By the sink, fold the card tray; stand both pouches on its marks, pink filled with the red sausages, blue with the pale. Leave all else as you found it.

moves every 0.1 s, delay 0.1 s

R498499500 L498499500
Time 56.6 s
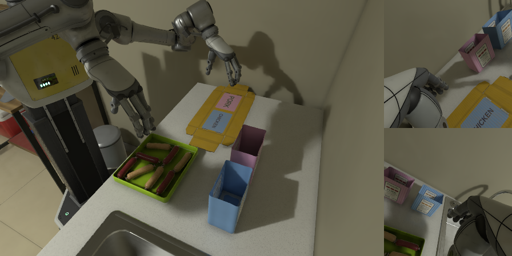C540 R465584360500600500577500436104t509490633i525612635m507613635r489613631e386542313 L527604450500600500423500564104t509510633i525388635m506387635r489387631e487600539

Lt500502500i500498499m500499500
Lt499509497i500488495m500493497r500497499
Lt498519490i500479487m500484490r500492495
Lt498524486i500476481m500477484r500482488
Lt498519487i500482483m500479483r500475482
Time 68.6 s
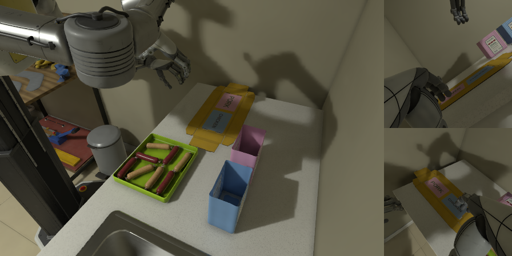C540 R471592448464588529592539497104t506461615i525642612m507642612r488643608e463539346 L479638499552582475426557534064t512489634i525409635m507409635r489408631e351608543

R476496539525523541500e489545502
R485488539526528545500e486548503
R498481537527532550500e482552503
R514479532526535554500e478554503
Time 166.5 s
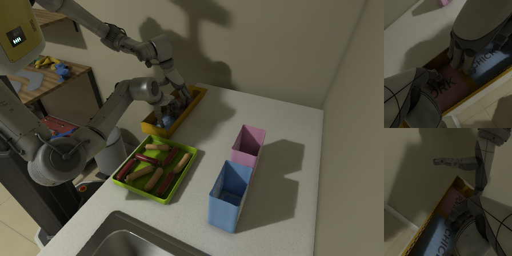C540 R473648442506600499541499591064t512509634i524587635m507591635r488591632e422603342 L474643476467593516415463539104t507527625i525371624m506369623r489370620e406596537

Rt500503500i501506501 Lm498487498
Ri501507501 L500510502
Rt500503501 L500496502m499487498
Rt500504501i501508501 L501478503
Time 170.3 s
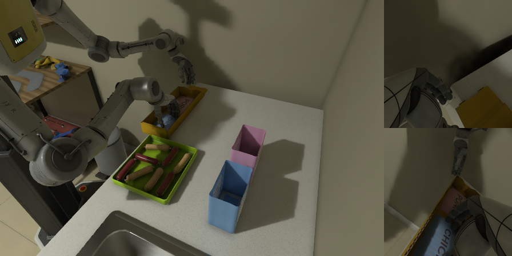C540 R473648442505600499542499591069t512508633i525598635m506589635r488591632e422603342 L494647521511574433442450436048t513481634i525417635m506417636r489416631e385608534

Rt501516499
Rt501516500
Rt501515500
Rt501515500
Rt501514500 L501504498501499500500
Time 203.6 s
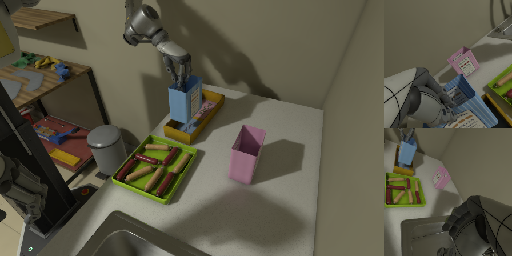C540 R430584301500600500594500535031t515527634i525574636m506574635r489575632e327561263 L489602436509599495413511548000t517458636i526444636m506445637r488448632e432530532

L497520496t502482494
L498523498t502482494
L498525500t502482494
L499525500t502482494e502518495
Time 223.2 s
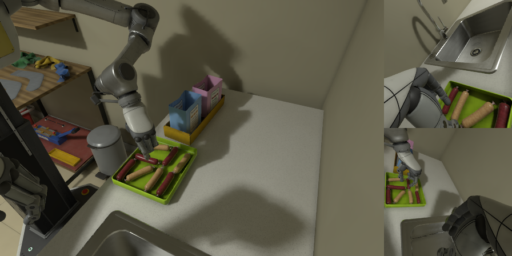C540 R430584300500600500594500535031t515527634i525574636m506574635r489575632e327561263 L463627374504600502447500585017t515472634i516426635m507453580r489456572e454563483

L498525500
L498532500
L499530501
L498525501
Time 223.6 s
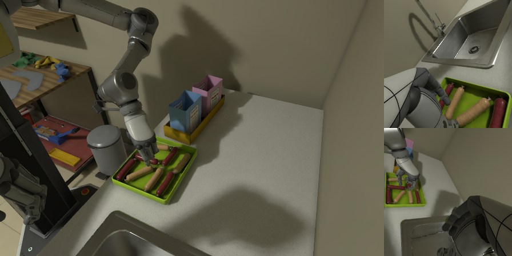C540 R430584300500600500594500535031t515527634i525574636m506574635r489575632e327561263 L463636374504600503447500585017t515472634i516426635m507453580r489456572e452567481

L499518502
L499512501
L499509501
L499508501
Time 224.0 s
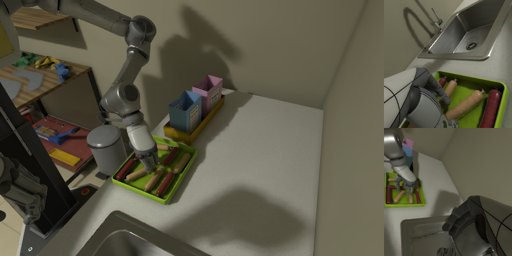C540 R430584300500600500594500535031t515527634i525574636m506574635r489575632e327561263 L463644374504600502447500585017t515472634i516426635m507453580r489456572e450573481

L500507501
hold
L499500501
Li500501500
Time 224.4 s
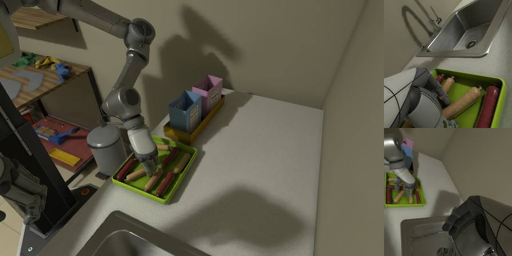C540 R430584300500600500594500535031t515527634i525574636m506574635r489575632e327561263 L463647374504600502447500585017t515472634i516426635m507453580r489456572e449575481

Lt500496500i500504500
hold
Li500504500
Lt500497500i500505500
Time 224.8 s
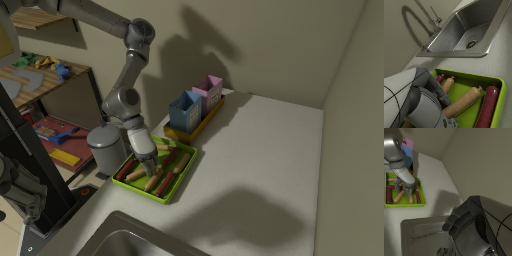C540 R430584300500600500594500535031t515527634i525574636m506574635r489575632e327561263 L463647374504600502447500585012t515469634i516429635m507453580r489456572e449575481

hold
Lt500498501
Lt500499500m500500499r500500499
Lm500500498r500500498
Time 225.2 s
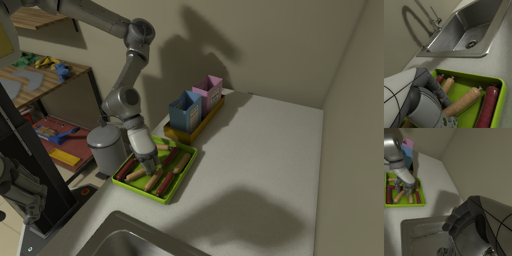C540 R430584300500600500594500535031t515527634i525574636m506574635r489575632e327561263 L463647374504600502447500585009t516468634i516432636m507453580r489456572e449575481

Lt500498499i500504499m500500498r500500497
Lm500500498
hold
Lt500497500
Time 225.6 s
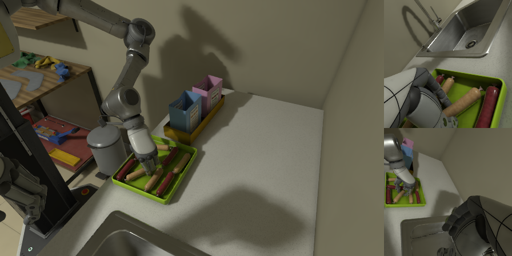C540 R430584300500600500594500535031t515527634i525574636m506574635r489575632e327561263 L463647374504600502447500585008t516468634i516433635m507453578r489456569e449575481

L499497501m500500499
L499486501e507489498
L500472501500499500500
L502462504500498500500
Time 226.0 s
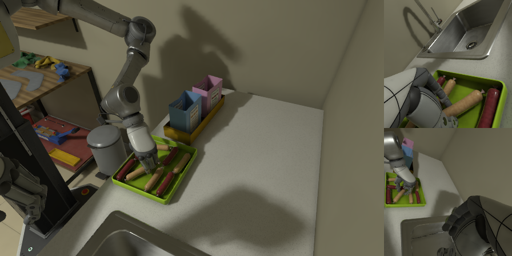C540 R430584300500600500594500535031t515527634i525574636m506574635r489575632e327561263 L463644374504600502447500584008t516468635i517433635m507453577r489456568e449574481

L503458509500497500500
L509456518500494500500
L513457526500491500500e507468520
L516458531501490500500e505467523
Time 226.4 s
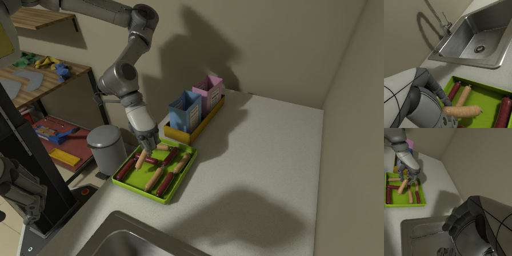C540 R430584300500600500594500535031t515527634i525574636m506574635r489575632e327561263 L466626379504600502441501581008t516468635i517433635m507453577r489456568e453564485

L517458532501489500500e503468524
L517459532500488501500e501468523
L518459533500488501500
L519461535501489500500
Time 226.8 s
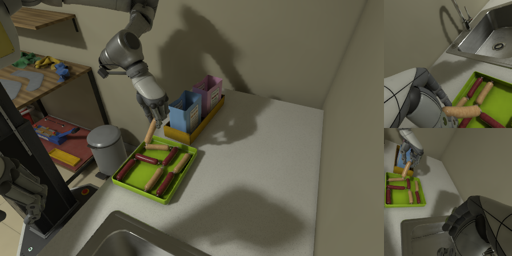C540 R430584301500600500594500535031t515527634i525574636m506574635r489575632e327561263 L472611390503600503430500571008t516468635i517433635m507453577r489456568e454550496

L520466538501490500500
L522475541500491500500
L524483545500492500500
L525492547500493500500
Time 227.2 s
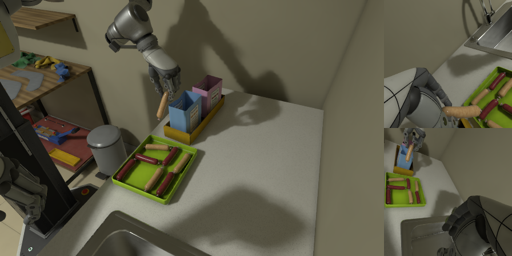C540 R430584300500600500594500535031t515527634i525574636m506574635r489575632e327561263 L482597408502600503419500559008t516468635i517433635m507453577r489456568e450538509

L525497547501495500500e482479528
L522499540501496500500
L516498530500497500500
L508499517
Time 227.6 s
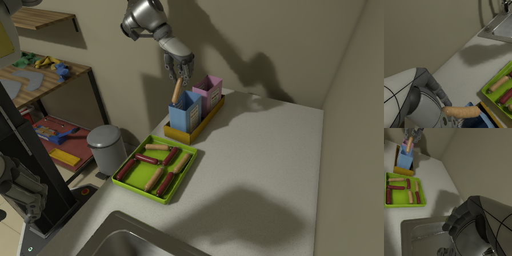C540 R430584301500600500594500535031t515527634i525574636m506574635r489575632e327561263 L492595426502600504415499553008t516468635i517433635m507453577r489456568e442529521

hold
hold
L499499500
L499501500
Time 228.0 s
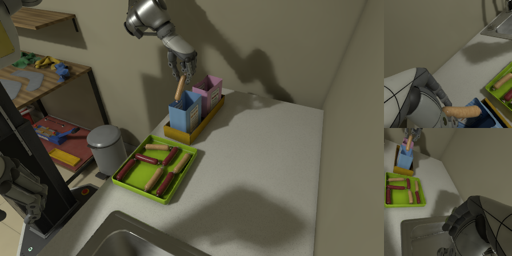C540 R430584301500600500594500535031t515527634i525574636m506574635r489575632e327561263 L493595429502600504415500552008t516468635i517433635m507453577r489456568e440527524

L501510500500498499500
L502520500500496499500
L502530500
L500537500
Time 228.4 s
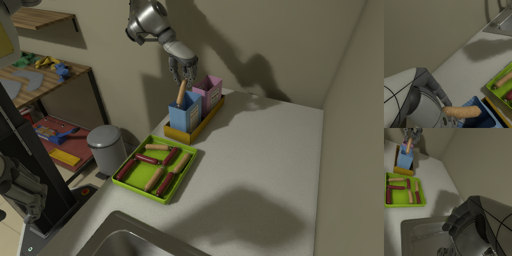C540 R430584301500600500594500535031t515527634i525574636m506574635r489575632e327561263 L494601429502600504413500550008t516468635i517433635m507453577r489456568e441531523

L499539501
L498537501e502524492
L498530500e502518493
L499522500
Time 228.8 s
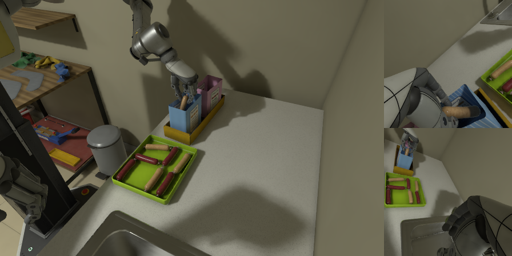C540 R430584301500600500594500535031t515527634i525574636m506574635r489575632e327561263 L494616429502600504413500549008t516468635i517433635m507453577r489456568e441541521

L499518501
L498515500
L499509500t500499500i500501500m500500501
Lt500502500i500497500m500500502r500500502
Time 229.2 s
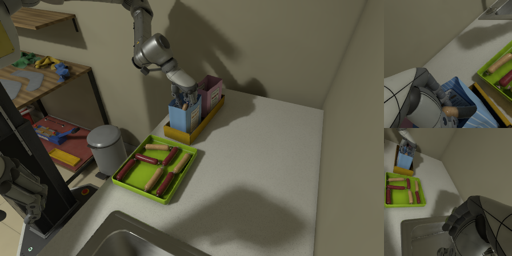C540 R430584301500600500594500535031t515527634i525574636m506574635r489575632e327561263 L494625429502600504413500549008t516468635i517433635m507453577r489456568e441546520

Lt500503500i500495500m500500502r500500503
Lt500503500i500495500m499500502
hold
Lm500500501
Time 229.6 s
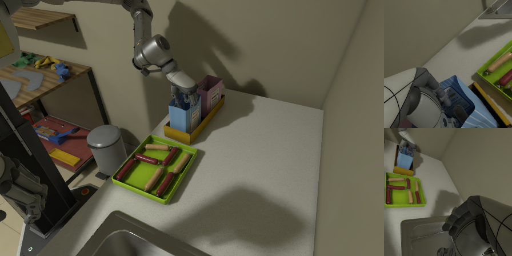C540 R430584301500600500594500535031t515527634i525574636m506574635r489575632e327561263 L494625429503600504413500549014t515471635i517428635m507453579r489456571e441547520

hold
hold
hold
hold
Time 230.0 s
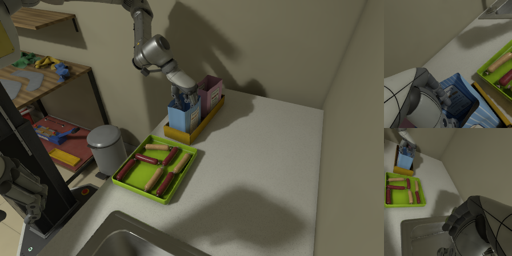C540 R430584301500600500594500535031t515527634i525574636m506574635r489575632e327561263 L494625429503600504413500549015t515471635i517427636m507453580r489456571e441547520

hold
L498499500
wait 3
L498482500t500502500i500499500
L498464499
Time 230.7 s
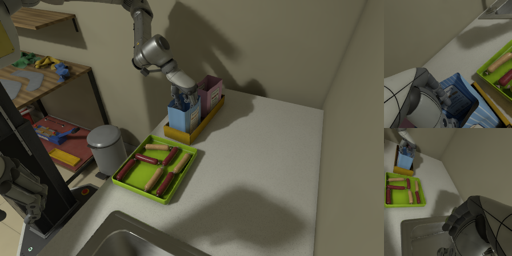C540 R430584301500600500594500535031t515527634i525574636m506574635r489575632e327561263 L494625429502600504413500549015t515471635i517427636m507453580r489456571e441547520

L494454493500503500500
L489457484501507500500
L482473472501513499500
L477491464501518499500e513502482
